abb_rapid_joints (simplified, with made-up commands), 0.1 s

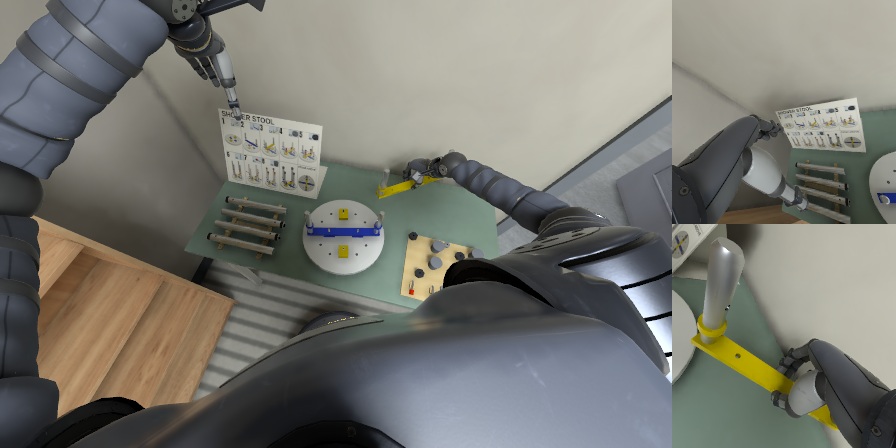R joints 13 57 -31 76 55 -34 7, 523 -475 138, 0 -1 -100, 100 1 0, 24, tips 15 26 124, 24 65 125, 6 65 125, -10 42 56, -22 42 51. L joints 87 17 -67 91 52 -97 63, 603 24 539, 0 0 -100, -100 0 0, 96, tips 15 12 123, 21 -106 124, 4 -106 125, -13 -107 122, -28 -104 102. Torso joints 847. Base. Head -20 62. Camera 111 -23 821, 44 -16 -88, -34 -94 0
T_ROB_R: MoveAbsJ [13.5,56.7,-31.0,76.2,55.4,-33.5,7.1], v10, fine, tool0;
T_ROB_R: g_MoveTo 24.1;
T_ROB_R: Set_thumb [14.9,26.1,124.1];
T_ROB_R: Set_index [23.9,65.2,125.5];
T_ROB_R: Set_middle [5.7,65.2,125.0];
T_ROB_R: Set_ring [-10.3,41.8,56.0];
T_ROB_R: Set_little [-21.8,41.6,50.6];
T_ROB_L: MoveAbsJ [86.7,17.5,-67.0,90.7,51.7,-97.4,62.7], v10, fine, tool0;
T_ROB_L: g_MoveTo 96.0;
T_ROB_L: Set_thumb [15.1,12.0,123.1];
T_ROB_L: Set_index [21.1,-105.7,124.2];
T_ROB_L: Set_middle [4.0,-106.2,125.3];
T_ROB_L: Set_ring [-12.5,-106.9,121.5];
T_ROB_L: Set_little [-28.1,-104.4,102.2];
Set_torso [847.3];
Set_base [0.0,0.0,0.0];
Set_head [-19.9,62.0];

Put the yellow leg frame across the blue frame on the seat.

T_ROB_R: MoveAbsJ [16.5,56.6,-33.5,79.4,61.0,-35.6,-1.7], v300, fine, tool0;
T_ROB_R: g_MoveTo 9.1;
T_ROB_R: Set_thumb [17.2,54.1,114.1];
T_ROB_R: Set_index [22.1,51.8,120.7];
T_ROB_R: Set_middle [5.6,51.8,119.2];
T_ROB_R: Set_ring [-10.4,41.7,56.3];
T_ROB_R: Set_little [-21.2,41.2,50.7];
T_ROB_L: MoveAbsJ [86.7,17.6,-66.9,90.8,51.7,-97.4,62.8], v10, fine, tool0;
Set_head [-19.8,61.9];
